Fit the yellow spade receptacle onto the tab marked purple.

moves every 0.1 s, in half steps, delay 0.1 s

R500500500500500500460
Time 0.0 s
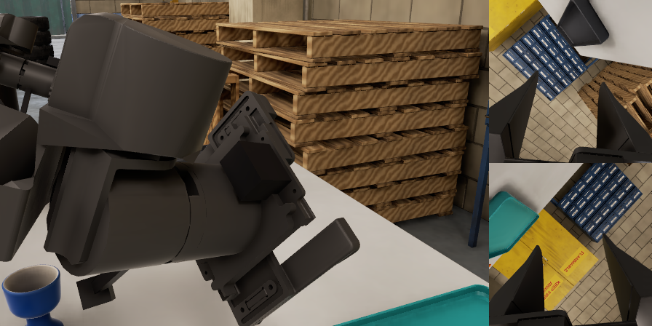C519 R512552338568530567459439568075 L435554467591533523460565565075

R509496508500502506460
R526490521498502520460
R546478546496504533475
R568460575493504542500
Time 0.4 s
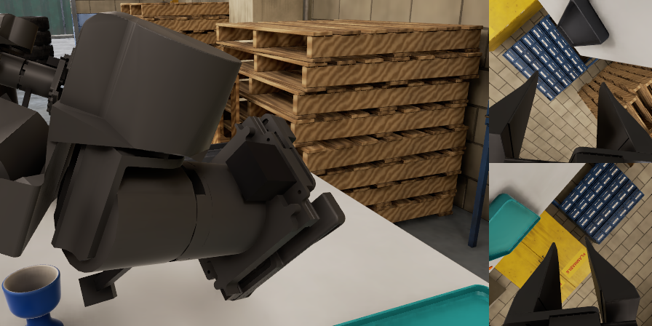C519 R514551340566534567462438568033 L435554467591533523460565565075

R575454598487506546500
R572466611483510552500
R556490621475512554500
R535514623468514557500
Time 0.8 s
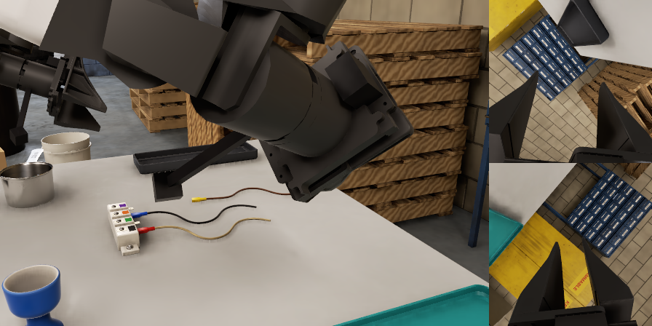C519 R527541358557546567470435570028 L435554467591533523460565565075

R516534627461514557500
R501546628456516552500
R487554630451516545500
R473564631450514539500
